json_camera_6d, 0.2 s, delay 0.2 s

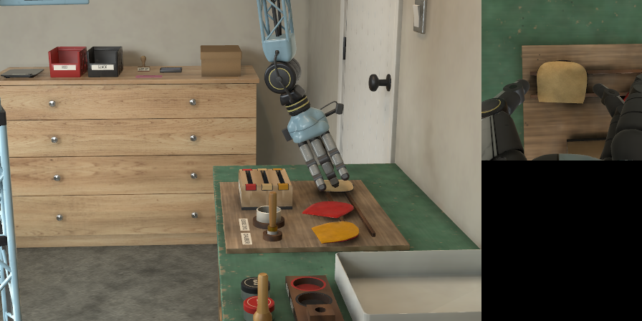R 229 28 1925, 45 87 21, -2 25 -97, 115, tips 0 -70 176, 30 123 159, 0 68 178, -30 123 159. Camera 569, 0 -97 -25
{"arm": {"position": [0.229, 0.028, 1.925], "rotation": [0.894, -0.429, -0.127, -0.020, 0.246, -0.969], "gripper": 0.115, "thumb": [0.000, -0.070, 0.176], "index": [0.030, 0.123, 0.159], "middle": [0.000, 0.068, 0.178], "ring": [-0.030, 0.123, 0.159]}}

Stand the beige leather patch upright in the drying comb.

{"arm": {"position": [0.232, 0.055, 1.932], "rotation": [0.893, -0.430, -0.128, -0.021, 0.246, -0.969], "gripper": 0.116, "thumb": [0.000, -0.071, 0.176], "index": [0.030, 0.125, 0.157], "middle": [0.000, 0.068, 0.178], "ring": [-0.030, 0.125, 0.157]}}
